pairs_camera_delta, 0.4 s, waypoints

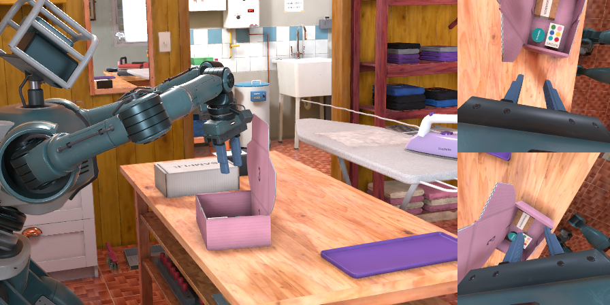R 6 29 1624, 15 94 32, -59 34 -73, 41. L -16 -31 1963, 16 99 -4, -98 15 -14, 42. Base. Camera 577, -3 -98 -20

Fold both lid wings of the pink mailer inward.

R: position x=+38 y=-10 z=-23 rotation rx=+10.0 ry=+22.8 rz=+8.3 | L: position x=+21 y=-17 z=-21 rotation rx=+0.5 ry=+2.2 rz=-4.2 | base forward=+0 left=+0 turn_left=+0.0
